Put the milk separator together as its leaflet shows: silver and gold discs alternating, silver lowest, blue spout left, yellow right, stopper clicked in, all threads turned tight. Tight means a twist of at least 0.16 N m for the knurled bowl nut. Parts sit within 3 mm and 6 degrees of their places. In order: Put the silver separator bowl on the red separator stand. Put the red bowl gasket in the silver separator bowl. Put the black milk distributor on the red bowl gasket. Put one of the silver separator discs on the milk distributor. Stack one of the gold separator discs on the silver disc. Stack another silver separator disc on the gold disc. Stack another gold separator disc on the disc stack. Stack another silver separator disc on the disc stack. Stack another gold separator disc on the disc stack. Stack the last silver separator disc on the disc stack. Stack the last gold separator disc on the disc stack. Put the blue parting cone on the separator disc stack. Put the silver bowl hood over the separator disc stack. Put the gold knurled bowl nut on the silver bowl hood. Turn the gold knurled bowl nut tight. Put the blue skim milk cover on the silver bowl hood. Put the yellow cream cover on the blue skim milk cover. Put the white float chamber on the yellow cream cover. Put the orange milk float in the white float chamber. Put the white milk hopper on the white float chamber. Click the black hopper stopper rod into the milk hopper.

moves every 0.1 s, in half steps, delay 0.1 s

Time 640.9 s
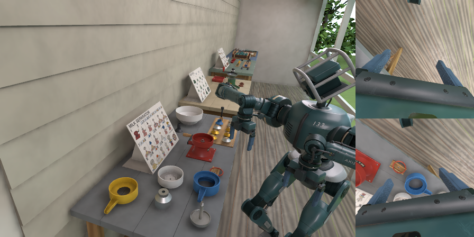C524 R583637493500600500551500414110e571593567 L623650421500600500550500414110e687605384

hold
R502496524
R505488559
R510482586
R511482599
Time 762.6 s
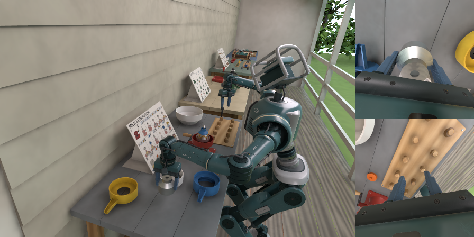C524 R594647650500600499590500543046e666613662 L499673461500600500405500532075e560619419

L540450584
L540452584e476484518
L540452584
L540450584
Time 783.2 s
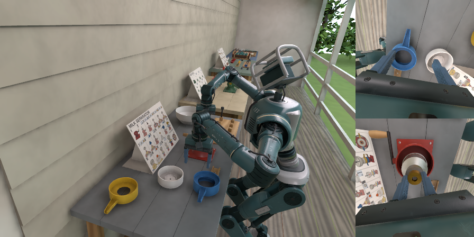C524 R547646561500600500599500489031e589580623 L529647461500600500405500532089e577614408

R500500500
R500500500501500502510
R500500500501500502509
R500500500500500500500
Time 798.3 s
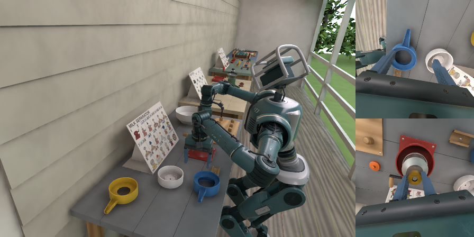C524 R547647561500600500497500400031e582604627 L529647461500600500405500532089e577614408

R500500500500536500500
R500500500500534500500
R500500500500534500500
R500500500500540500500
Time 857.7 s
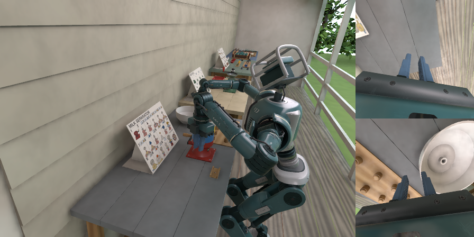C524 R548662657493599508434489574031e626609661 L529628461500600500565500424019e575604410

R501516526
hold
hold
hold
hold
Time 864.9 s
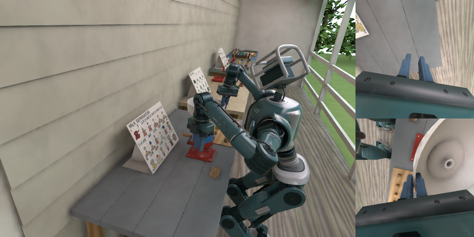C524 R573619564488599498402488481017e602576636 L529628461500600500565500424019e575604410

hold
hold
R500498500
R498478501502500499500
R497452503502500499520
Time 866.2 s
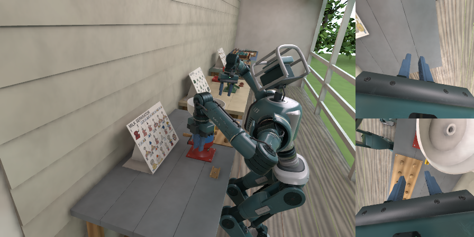C524 R578606591491599495402490481046e624582653 L529628461500600500565500424019e575604410

R520528597499498496500e564552540
R520534594499498496500
R520540591496500495500 L500500500
R521544590
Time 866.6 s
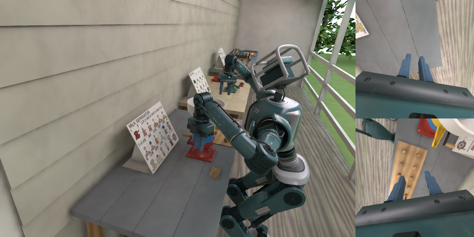C524 R582613612494600493402493481046e638595661 L529628461500600500565500424019e575604410

R520548588497500497500
R519550587499500496500
R518552585499500496500
R519552587497500497500
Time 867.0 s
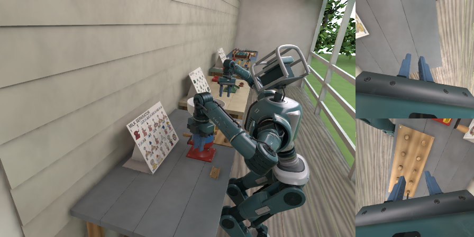C524 R587623632496599490402495481046e651605664 L529628461500600500565500424019e575604410

R519550587497500497500
R519550587497500497500
R518552585497500497500
R518552585497500497500
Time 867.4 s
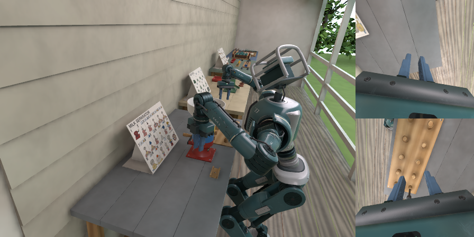C524 R591636653499599487402497481046e661612663 L529628461500600500565500424019e575604410

R519550587497500497500
R519550587497500497500
R518550585497500497500
R518550585499500496500
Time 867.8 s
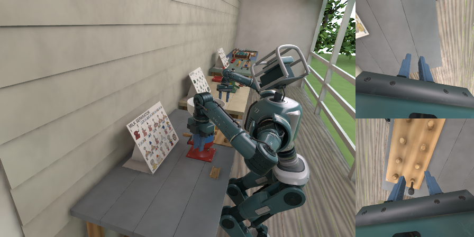C524 R595646670501599485402498481046e665614663 L529628461500600500565500424019e575604410

R516548581500500497500
R516542574499500498500
R509528548
hold
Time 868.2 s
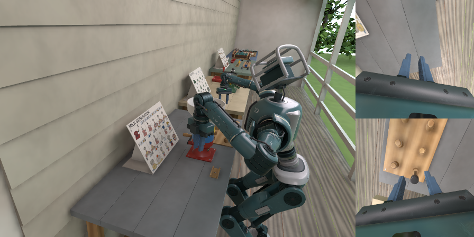C524 R599656687503598483402500481046e663615663 L529628461500600500565500424019e575604410

hold
hold
hold
hold
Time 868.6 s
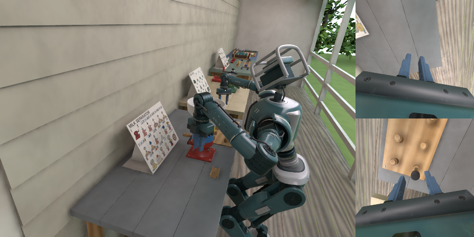C524 R598656688503599483402500481046e663615663 L529628461500600500565500424019e575604410

hold
R497498500
hold
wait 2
R503520503
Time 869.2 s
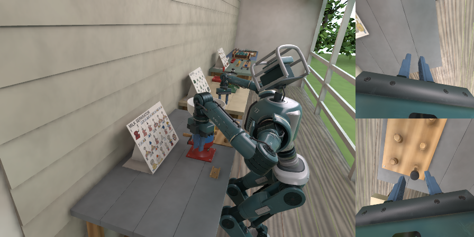C524 R598656688503599483402500481046e663614663 L529628461500600500565500424019e575604410

R507540505
R505550503
R501548502
R500538500
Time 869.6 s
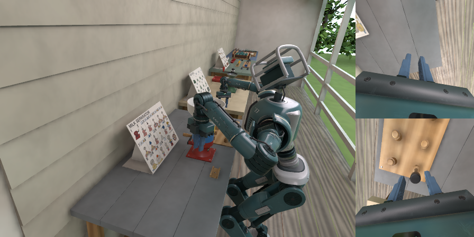C524 R599667688503599483402500481046e664616663 L529628461500600500565500424019e575604410

R500526500
hold
hold
R500500500500500500468
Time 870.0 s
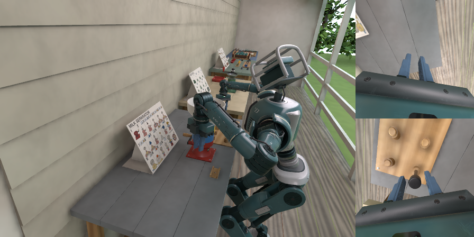C524 R599669688503599483402500481046e664616663 L529628461500600500565500424019e575604410

hold
hold
hold
hold
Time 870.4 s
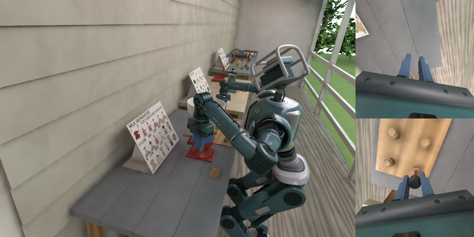C524 R599669688503599483402500481025e664616663 L529628461500600500565500424019e575604410

hold
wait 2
R500468500
R500434500
R496412493
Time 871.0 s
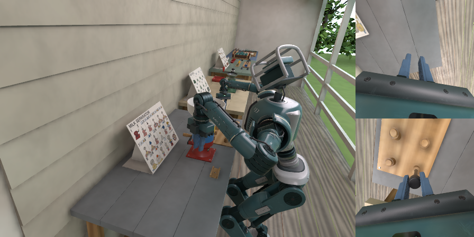C524 R599662688503599483402500481024e664615663 L529628461500600500565500424019e575604410

R492404481499504498500
R484408463499508498500
R479418447500510500500
R480436449500508500500
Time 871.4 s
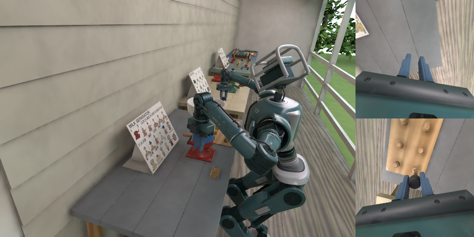C524 R596643681502599483401500486024e661613663 L529628461500600500565500424019e575604410

R482452457499508498500e487480500 Le500502500
R483460462499508498500e493472498
R482454457500508500500e492464497
R477442446500510500500e490454495
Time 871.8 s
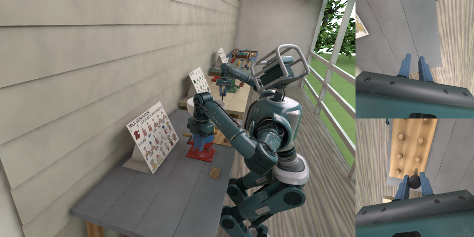C524 R592631670502599483400501493024e658607663 L529628461500600500565500424019e574604410

R472428437498512501500e482450494
R471422433500514500500e479444491
R473424431500514500500e475444490
R473424431498514501500e473444487
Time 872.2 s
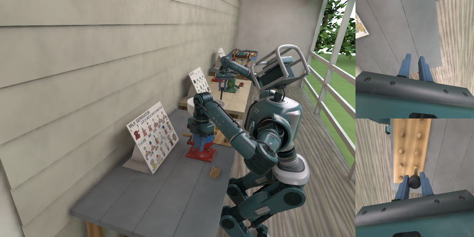C524 R586616657500599484400501502024e653595661 L529628461500600500565500424019e574604410

R472424434498512501500e470444484
R471424433500512500500e466442479
R471424433500514500500e465440475
R470426431500514500500
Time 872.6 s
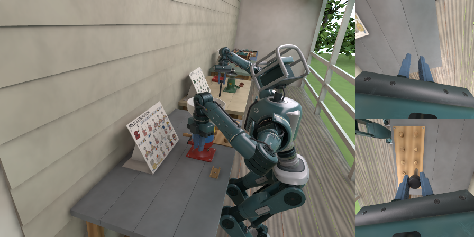C524 R580599642499599484401501512024e646582657 L529628461500600500565500424019e574604410

R470430428500514500500
R469438424500514500500
R467446418498514501500e466446461
R464454412498514501500e465448456
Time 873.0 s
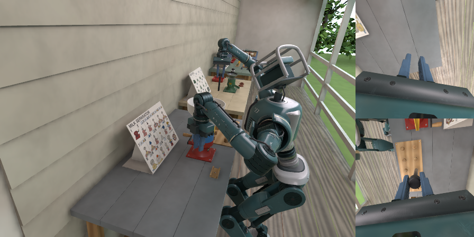C524 R573585625497599484403501523024e638570649 L529628461500600500565500424019e574604410

R462464409501514502500e464454455
R460476408500514500500e461460454
R461486405498514501500e462464453
R461496405498514501500e462470453
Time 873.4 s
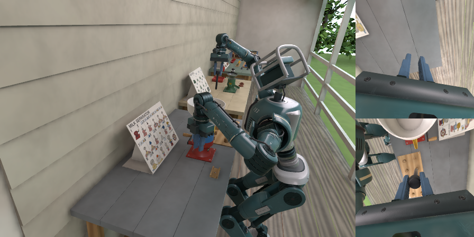C524 R565580604495599484406501533024e629561638 L529628461500600500565500424019e574604410

R462504403500514500500e461474452
R461514405500514500500e461476452
R462526406500514500500e462482453
R463536411498514501500e464486455
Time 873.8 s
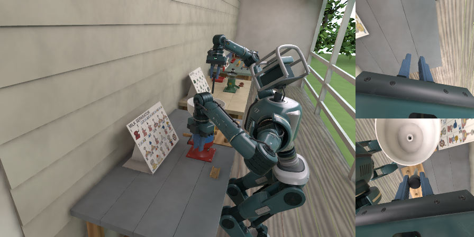C524 R556583583494599485410501544024e620555627 L529628461500600500565500424019e574604410

R464544415500514503500
R467554418500514500500
R470558425500512500500
R475554440498510501500
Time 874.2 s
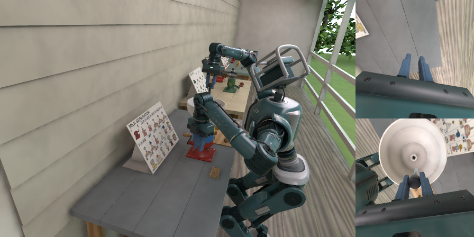C524 R549594565492599486415501552024e612554618 L529628461500600500565500424019e574604410

R483540459498508501500
R493520482
hold
hold
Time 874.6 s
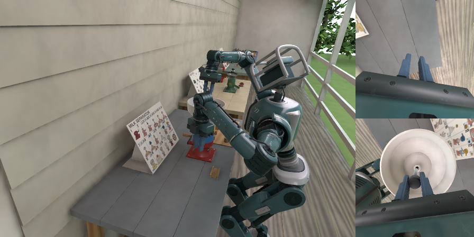C524 R547599559491599486417501556024e609555615 L529628461500600500565500424019e574604410

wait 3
R500500500
hold
hold
R500502500
R498506501498500501500
R497510503498500504500
R497510503497500505500e508498506
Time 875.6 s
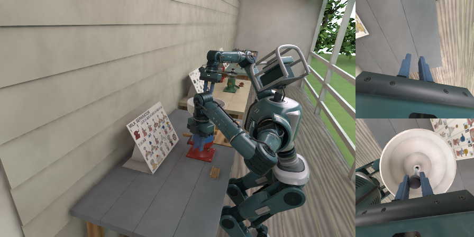C524 R547600560490598485417500555024e609555616 L529628461500600500565500424019e574604410

R498510501
R498510501497500503500
R498512501
R498510501
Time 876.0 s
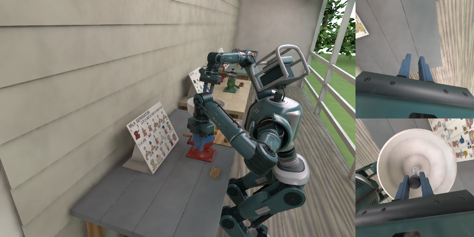C524 R546603560488598483417499555024e610555618 L529628461500600500565500424019e574604410

R499510498
R500512500
R500512500
R500512500
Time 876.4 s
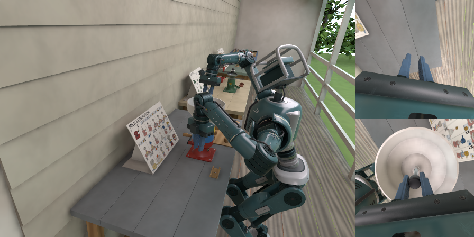C524 R546605560488598483417499555024e610556618 L529628461500600500565500424019e574604410

R499512498
R497512500
R498512501
hold
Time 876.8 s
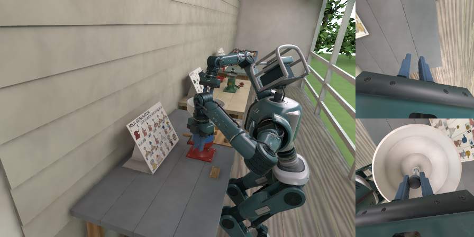C524 R546608560488598483417499555024e610556619 L529628461500600500565500424019e574604410

hold
hold
R499504498
R499512498
R500522500
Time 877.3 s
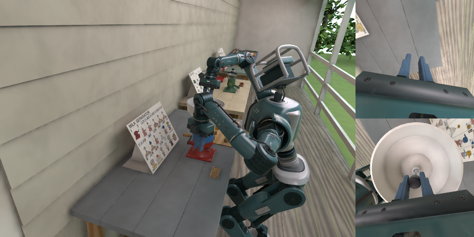C524 R546608560488598483417499555024e609556619 L529628461500600500565500424019e574604411

R500528500
R498530501
hold
hold
hold
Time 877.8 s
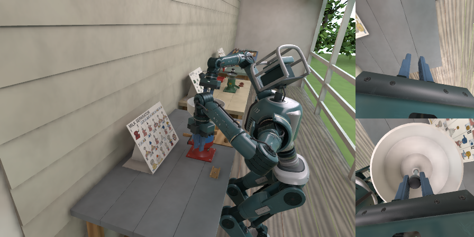C524 R546609560486598482417498556024e610557620 L529628461500600500565500424019e574604410

R500528500
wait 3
R498506501500500497500
R498508501
R500500500502500499500
R503494500
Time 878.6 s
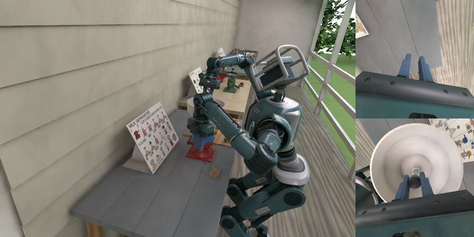C524 R546609560488598482417499556024e609557620 L529628461500600500565500424019e574604410

R503492500
R500492500
hold
hold
